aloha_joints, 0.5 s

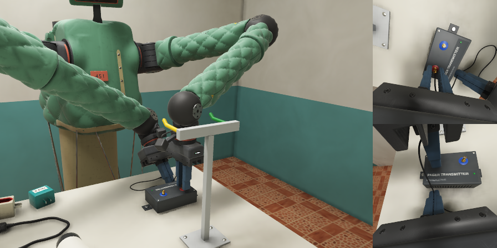R joints 104 28 -127 131 -143 70 -65, 641 -39 820, 62 6 -78, 9 -100 0, 0. L joints 105 19 -118 103 100 -65 -13, 718 -51 853, 0 0 -100, -100 3 0, 16. Torso joints 601. Camera 1289 -500 1220, -75 60 -27, 62 79 2
[1.836, 0.335, -2.051, 1.798, 1.737, -1.140, -0.232, 0.15, 1.821, 0.495, -2.219, 2.289, -2.491, 1.228, -1.134, 0.00, 0.601]

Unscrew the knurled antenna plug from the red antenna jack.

[1.824, 0.342, -2.035, 1.804, 1.713, -1.151, -0.420, 0.05, 1.821, 0.495, -2.219, 2.289, -2.490, 1.228, -1.135, 0.00, 0.601]
